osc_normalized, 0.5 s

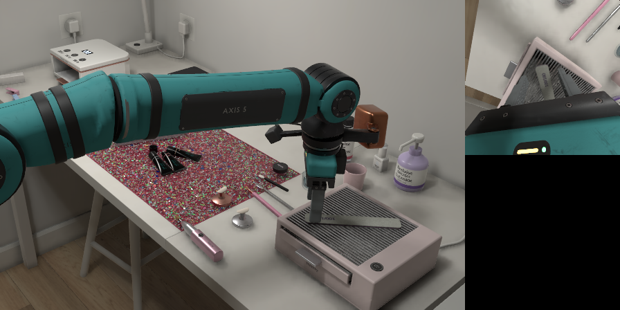R 952 -188 113, 0 1 -100, 70 71 0, 60. Camera 257 -743 722, 57 65 -50, 76 -65 2

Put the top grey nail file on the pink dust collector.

[-0.076, 0.075, 0.457, 0.000, 0.000, 0.000, -0.09]
